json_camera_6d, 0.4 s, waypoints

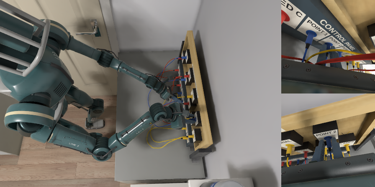R 241 120 942, 81 21 55, 5 91 -42, 20. L 232 41 1204, 82 51 27, 0 48 -88, 11. Base. Camera 1173, -3 -43 -90
{"right": {"position": [0.241, 0.120, 0.942], "rotation": [0.585, -0.370, -0.722, 0.053, 0.905, -0.422], "gripper": 0.020}, "left": {"position": [0.232, 0.041, 1.204], "rotation": [0.576, -0.719, -0.390, 0.000, 0.476, -0.879], "gripper": 0.011}, "base": [0.000, 0.000, 0.000]}

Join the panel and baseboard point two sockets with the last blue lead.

{"right": {"position": [0.240, 0.121, 0.941], "rotation": [0.590, -0.372, -0.717, 0.053, 0.903, -0.426], "gripper": 0.018}, "left": {"position": [0.230, 0.039, 1.205], "rotation": [0.570, -0.723, -0.390, -0.001, 0.475, -0.880], "gripper": 0.000}, "base": [0.000, 0.000, 0.000]}
